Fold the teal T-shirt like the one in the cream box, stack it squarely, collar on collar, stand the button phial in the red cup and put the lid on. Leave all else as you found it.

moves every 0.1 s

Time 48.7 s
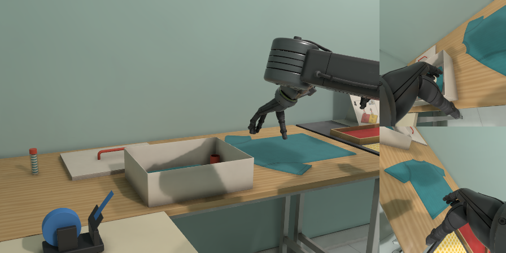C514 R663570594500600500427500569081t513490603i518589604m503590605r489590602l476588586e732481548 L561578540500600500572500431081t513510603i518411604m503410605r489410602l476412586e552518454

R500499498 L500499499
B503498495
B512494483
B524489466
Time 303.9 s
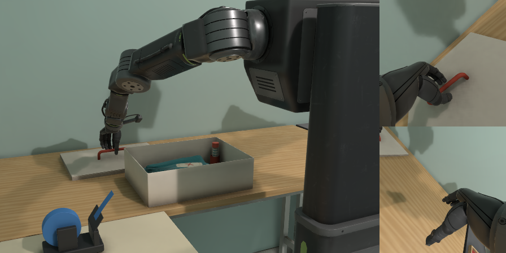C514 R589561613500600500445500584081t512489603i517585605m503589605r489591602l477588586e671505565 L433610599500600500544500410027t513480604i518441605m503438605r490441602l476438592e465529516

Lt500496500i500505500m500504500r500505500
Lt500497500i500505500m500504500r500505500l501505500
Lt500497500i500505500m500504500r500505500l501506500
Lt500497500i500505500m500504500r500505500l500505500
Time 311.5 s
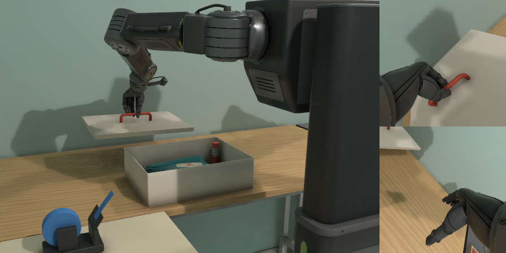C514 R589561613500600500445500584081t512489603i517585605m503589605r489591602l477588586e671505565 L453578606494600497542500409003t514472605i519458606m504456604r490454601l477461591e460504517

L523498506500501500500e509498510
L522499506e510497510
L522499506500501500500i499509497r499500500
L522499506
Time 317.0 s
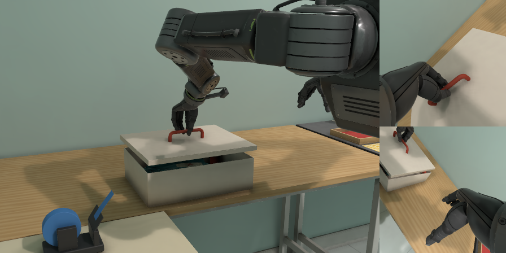C514 R597561557500600500434500575081t512489603i517585605m503589605r489591602l477588586e685505521 L499579549494600497548500412003t513472604i519458606m503456604r490454602l477460591e498505461

hold
hold
hold
hold
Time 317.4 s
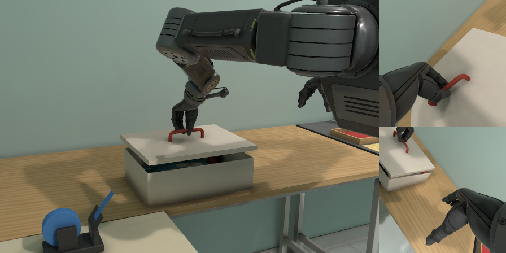C514 R597561557500600500434500575081t512489603i517585605m503589605r489591602l477588586e685505521 L499578549494600497548500412003t513472604i519458606m503456604r490454602l477460591e498505461

L500499498
L500500498500501500500
hold
L500502499500501499500t503484495i498507497r500502499l501500500
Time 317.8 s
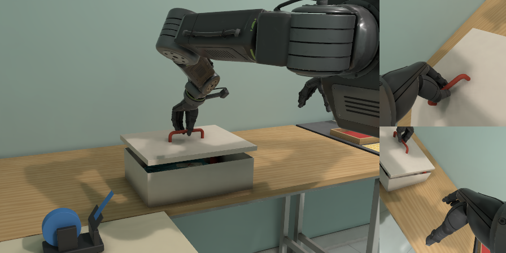C514 R597561556500600500434500575081t512489603i517585605m503589605r489591602l477588586e685505520 L499579549494600496548500412003t513472604i519458606m503456604r490454602l477460591e498505461

L500502499500501499500
L499503499500502499500
L499503499
L499503499500502499500t500486495i499510496r500499501l500499500
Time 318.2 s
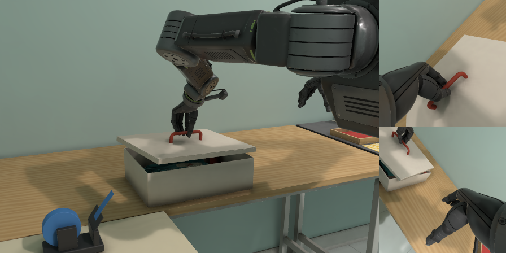C514 R597561556500600500434500575081t512489603i517585605m503589605r489591602l477588586e685505521 L499580549495600496546499411002t514471604i518456606m503456603r490455601l478460591e498506461

L500503499
L500503499499502499500
L500504499
L500504498
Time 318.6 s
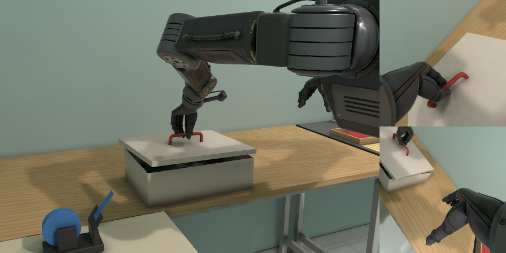C514 R597561556500600500434500575081t512489603i517585605m503589605r489591602l477588586e685505521 L499582549496600495544498410002t514471604i518457606m503456603r490454602l477459591e498507461

L500504498
L500503498
L500503499
L500502499
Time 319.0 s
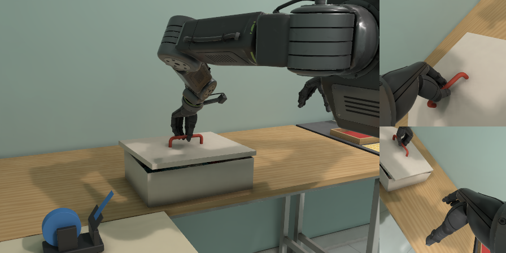C514 R597561556500600500434500575081t512489603i517585605m503589605r489591602l477588586e685505521 L499584549496600495544498410002t514471604i518457606m503456603r490454602l477459591e498509461

L500502499
L500502498
hold
hold
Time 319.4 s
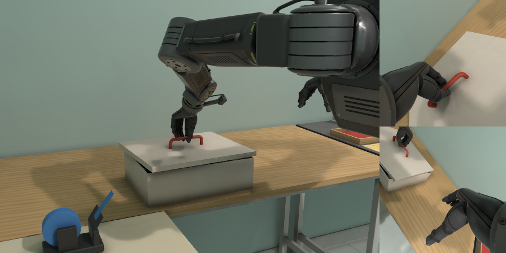C514 R597561556500600500434500575081t512489603i517585605m503589605r489591602l477588586e685505521 L499585549496600495544498410002t514471604i518457606m503456603r490454602l477459591e499509461

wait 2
L501498498
L501497498501501500500
L501496498501501501500t499486496r500501500l500499500
L501496498
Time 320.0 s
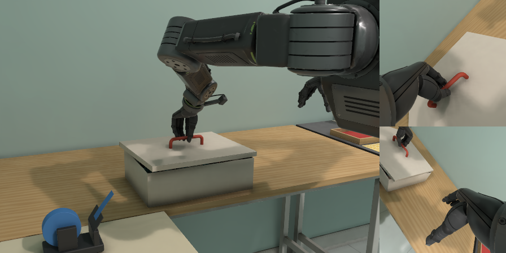C514 R597561556500600500434500575081t512489603i517585605m503589605r489591602l477588586e685505521 L499584549495600496544499410002t513471605i518457606m503456603r490455602l477458591e498509461

L502496497
L502496497500501501500
L503497497
L503497497501501500500
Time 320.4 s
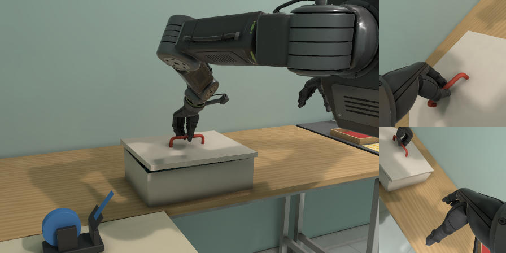C514 R597561556500600500434500575081t512489603i517585605m503589605r489591602l477588586e685505521 L500583549494600496543499410002t513471605i518457606m503456604r490455602l477458591e498508461

L503497496501501500500
L504497496501501501500
L504498496
L505498496501501501500
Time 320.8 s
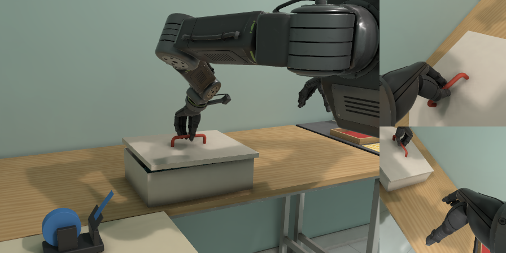C514 R597561556500600500434500575081t512489603i517585605m503589605r489591602l477588586e685505521 L501583548493600497542500409002t513471605i518457606m503456604r490455602l477458591e497508460

L505498496
L505498496501502500500
L505499496
L505500496500502501500
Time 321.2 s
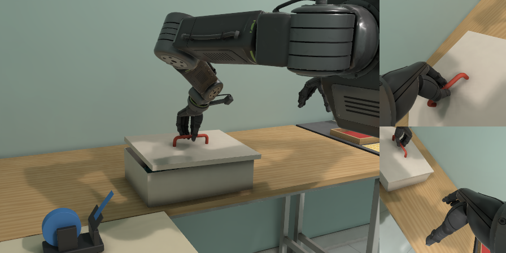C514 R597561556500600500434500575081t512489603i517585605m503589605r489591602l477588586e685505521 L503583548493600498540501408002t513471605i518457606m503456603r490455602l477458591e497507460

L504500496t500486495r500502499l500499500
L504501497501502501500
L503501497
L502502497
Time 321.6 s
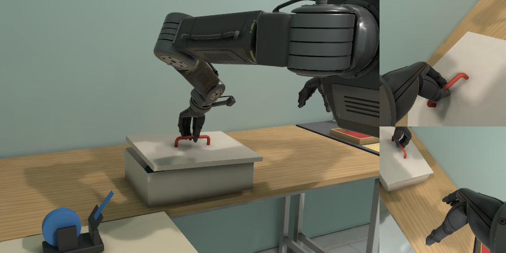C514 R597561556500600500434500575081t512489603i517585605m503589605r489591602l477588586e685505521 L504583547492600499539502408002t513471605i518457606m503456603r490455602l477457591e497507460

hold
L500502498
L500502498
L501502498
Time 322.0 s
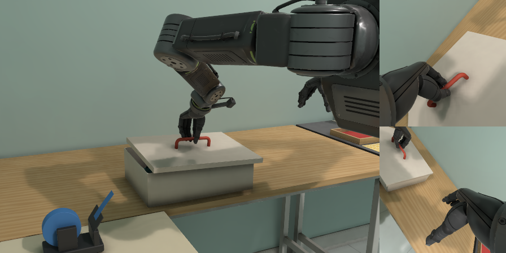C514 R597561556500600500434500575081t512489603i517585605m503589605r489591602l477588586e685505521 L504584547492600499538502408002t513471605i518457606m503456603r490455602l477457591e497508460

hold
L500500499
hold
hold
hold
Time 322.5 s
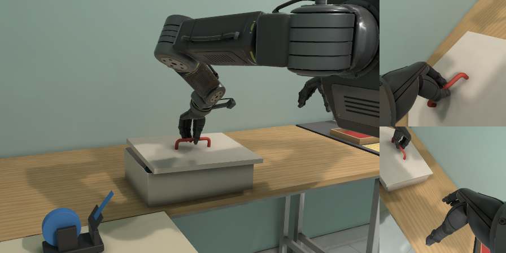C514 R597561556500600500434500575081t512489603i517585605m503589605r489591602l477588586e685505521 L504585547492600499538502408002t513471605i518457606m503456603r490455602l477457591e497508460

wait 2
L498498499
L497498499
L496499499
L496499500
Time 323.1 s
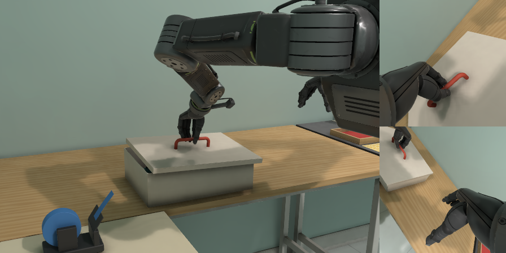C514 R597561556500600500434500575081t512489603i517585605m503589605r489591602l477588586e685505521 L504585547492600499538502408002t513471605i518457606m503456603r490455602l477457591e497508460

L496499500500501500500e503500504
L496498500e503498504
L496498500
L496498500
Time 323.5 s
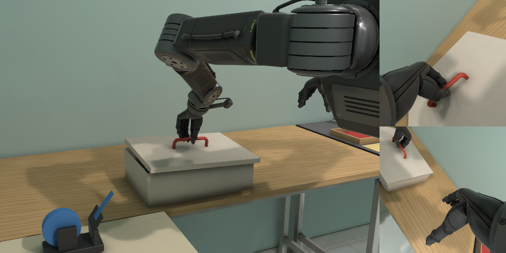C514 R597561556500600500434500575081t512489603i517585605m503589605r489591602l477588586e685505521 L502585548492600499538502407002t513471605i518457606m503456603r490455602l477457591e497508460

L495499500
L495499500
L495499500
L496499500
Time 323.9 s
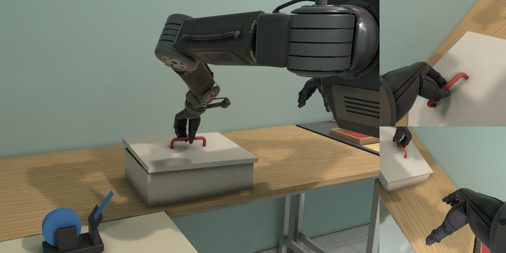C514 R597561556500600500434500575081t512489603i517585605m503589605r489591602l477588586e685505521 L501585548492600499538502407002t513471605i518457606m503456603r490455602l477457591e497508460

L497498500m500504499l500499500
L497498499500501500500
L497499499
hold
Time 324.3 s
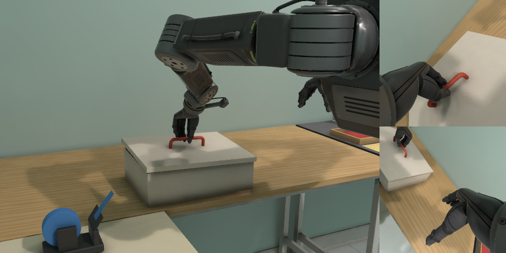C514 R597561556500600500434500575081t512489603i517585605m503589605r489591602l477588586e685505520 L500585549492600499537502407002t513471605i518457606m503456604r490455602l477456591e497508460

L499501499500500499500
L500501499
L500501498500500499500
L500501498500500499500
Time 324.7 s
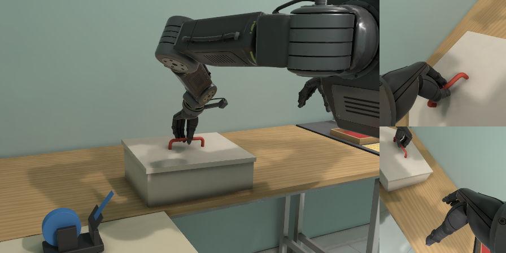C514 R597561556500600500434500575081t512489603i517585605m503589605r489591602l477588586e685505520 L499585549493600499537501407002t513471605i518457606m503456604r490455602l477456591e497509460

L499502498
L499502499499500498500
L499502499
L500502499
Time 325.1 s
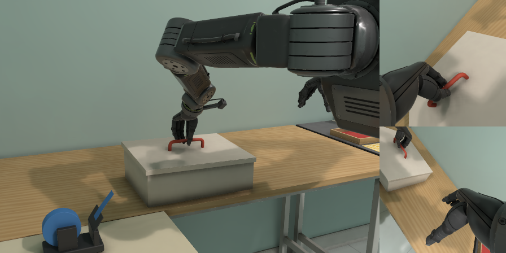C514 R597561556500600500434500575081t512489603i517585605m503589605r489591602l477588586e685505520 L499586549495600498537500407002t513471605i518457606m503456604r490455602l477456591e498510460

L500502498500500499500
L500502498500500499500
L499502498500500499500
L499502498500500499500
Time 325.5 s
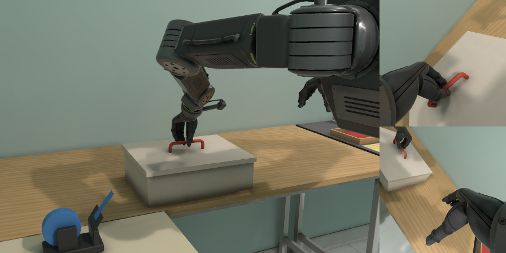C514 R597561556500600500434500575081t512489603i517585605m503589605r489591602l477588586e685505520 L499588549496600498537499407002t513471605i518457606m503456604r490455602l477456591e498511460

L499501498500500499500
L500501498i499509497m501504497l500499500
L500500498500500499500
hold
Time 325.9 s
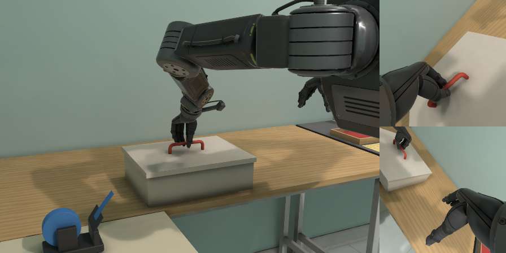C514 R597561556500600500434500575081t512489603i517585605m503589605r489591602l477588586e685505520 L499588549497600497537499407003t513472605i518457606m503456604r490455602l477455591e498511460

hold
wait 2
L500500499
hold
L500500498
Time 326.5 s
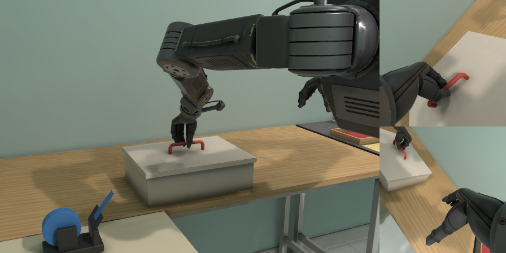C514 R597561556500600500434500575081t512489603i517585605m503589605r489591602l477588586e685505520 L499589549498600497537498407003t513472605i518457606m504456603r490455602l477455591e498512460

L500500498
hold
L500501498
hold
hold
L500502498
hold
hold
L500499498
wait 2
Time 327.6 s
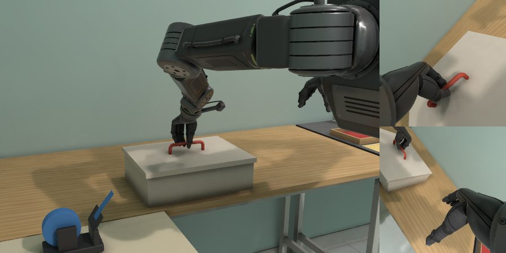C514 R597561556500600500434500575081t512489603i517585605m503589605r489591602l477588586e685505521 L499589549498600497537498407002t513471605i518457606m504456603r490455601l477455591e498512460

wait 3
Lt500492497i500505498m500502499
Lt500499500i500501500m500501500r500501500
Lt500501500i500499500m500499500r500499500l500499500
Lt500501500i500498501m500498500r500498500l500498500
Lt500501500i500497501m500497500r500497500l500497500
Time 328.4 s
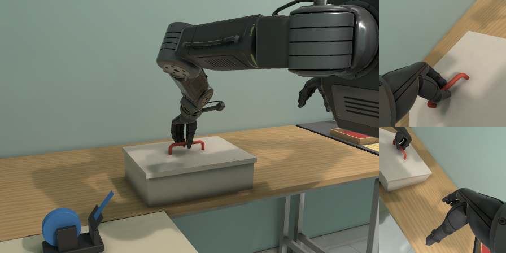C514 R597561556500600500434500575081t512489603i517585605m503589605r489591602l477588586e685505521 L499589549498600497537498407006t513474605i518456606m504455603r490454601l477454591e498512460

Lt500502500i500494501m500497500r500496500l500497500
Lt500506500i499490500m500491501r500492500l500494500
Lt500511499i499485499m500486501r500491500l499489501
Lt500513499i500484499m500486501r500487501l499486501
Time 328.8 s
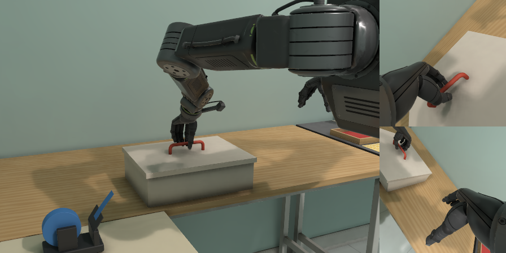C514 R597561556500600500434500575081t512489603i517585605m503589605r489591602l477588586e685505521 L499589549498600497537498407026t512482605i517444606m503443604r490445601l477444592e498512460

Lt500508500i500487499m500489501r500490501l500489501
Lt500503500r500491500l500491500
Lr500495500
Ll500497499
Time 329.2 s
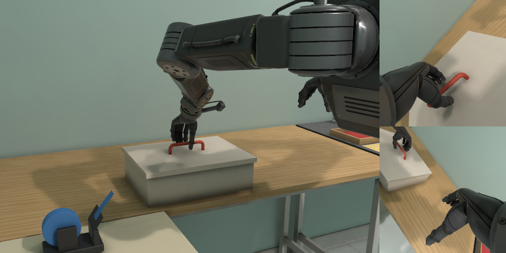C514 R597561556500600500434500575081t512489603i517585605m503589605r489591602l477588586e685505521 L499589549498600497537498407040t512487604i517434606m503435605r490434602l477433592e498512460

hold
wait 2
L500495499t500502500i500498500m500497500r500498500l500497500
L500491499r500497500
L499486499t500504500i500497500m500496500r500496500l501498500
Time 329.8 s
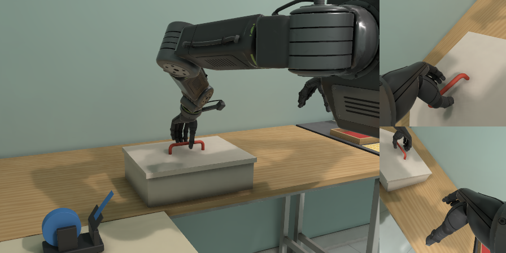C514 R597561556500600500434500575081t512489603i517585605m503589605r489591602l477588586e685505521 L499588549498600497537498407043t512489604i517433606m503433605r490433602l477430592e498511460

L499483498t500502500m500498500l500498500
L500481498t500504500i500496500m500496500r500496500l500498501
L500480498t500502500i500498500m500498500r500498500l500497500
L500479498t500505500i500496500m500495500r500496500l500496500
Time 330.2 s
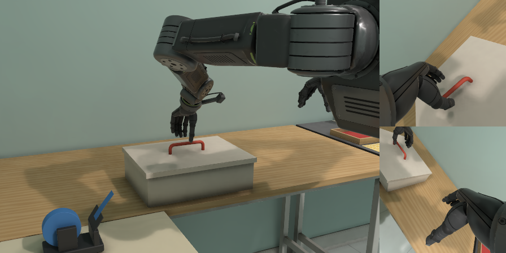C514 R597561556500600500434500575081t512489603i517585605m503589605r489591602l477588586e685505521 L499582549497600497537499407051t512492604i517429606m503429605r490428602l477427592e496508459

L500479497501500500500t500502500i500498500m500498500r500498500
L500478496503499500500t500505500i500495500m500495500r500495500
L500477494504499500500t500503500i500497500m500498500r500498500l500498499
L500477491504499500500t500505500i500495500m500495500r500495500l500496498e491483489
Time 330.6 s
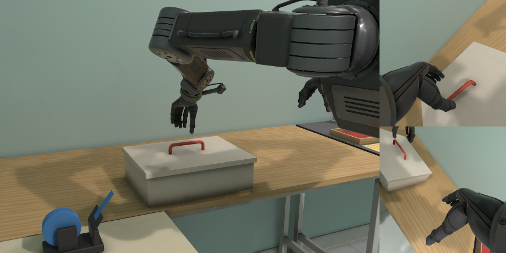C514 R597561556500600500434500575081t512489603i517585605m503589605r489591602l477588586e685505521 L499575548497600500537501407059t512497604i517424606m503425605r489424602l477424591e494504457

L499477488504499501500t500503500i500498500m500498500r500498500l500497499
L499478485504499501500t500505500i500496500m500495500r500495500l500496498
L499479484504499501500t500503500m500497500r500497500
L499480482t501504500i500495500m500495500r500495500l500497499
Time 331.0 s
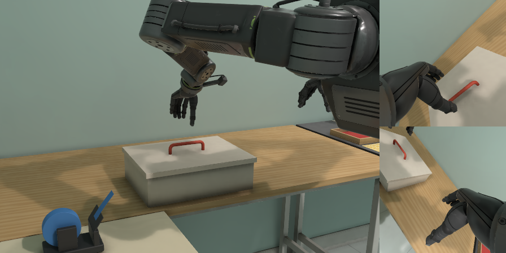C514 R597561556500600500434500575081t512489603i517585605m503589605r489591602l477588586e685505520 L499567545496600505539506408069t512502604i517420606m503420605r489419602l477421590e490498452

L499481481503500500500i500497500m500497500r500497500
L499482481503500500500t500504500i500496500m500496500r500496500l499495497
L499484480504499500500t500503500
L499485481503499501500t500504499i500497499m500496500r500496500l500495498
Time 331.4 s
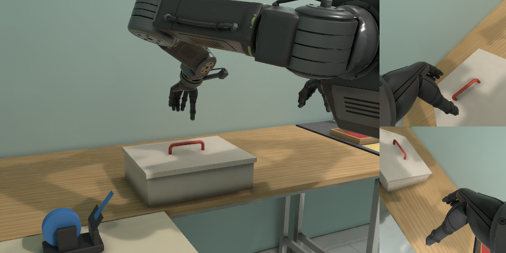C514 R597561556500600500434500575081t512489603i517585605m503589605r489591602l477588586e685505521 L499561539495599509539510408079t512506604i517414605m503415605r489415602l477418589e485495445

L499487482503499500500
L499488484t500504499i500497499m500496500r500496500l500495497
L499490486502500500500i500497499
L500493490
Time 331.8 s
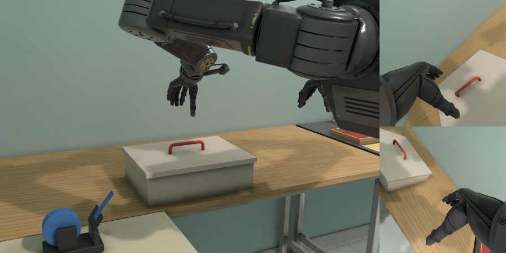C514 R597561556500600500434500575081t512489603i517585605m503589605r489591602l477588586e685505521 L498557533495599512540513409081t513511603i518411604m503411605r489410602l477412586e482493439

L500497494
hold
hold
hold
